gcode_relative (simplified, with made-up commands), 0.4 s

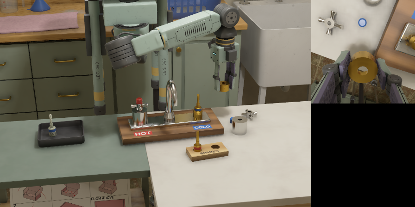R 505 295 125, 1 0 -100, 38 -92 0, 39. Camera 2087 -123 838, -89 10 -44, 12 99 -2

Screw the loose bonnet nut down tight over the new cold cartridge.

G91 G1 X39.5 Y-63.5 Z32.4 A0.0 B0.2 C12.4 S29.2
